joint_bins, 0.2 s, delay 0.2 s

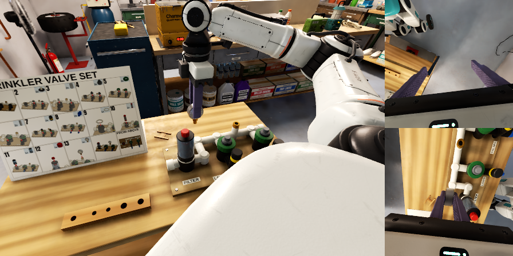R joints 94 77 -79 106 96 -103 -26, 401 -409 163, 0 1 -100, -83 56 0, 21. L joints 2 123 19 95 126 -105 15, 345 440 339, 0 0 -100, 0 100 0, 128. Torso joints 373. Base. Head -50 42. Camera 124 -64 489, 48 -57 -67, -77 -64 0

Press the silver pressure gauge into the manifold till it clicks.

125 152 131 129 127 126 103 1 128 128 128 128 128 128 128 255 128 128 128 128 128 128
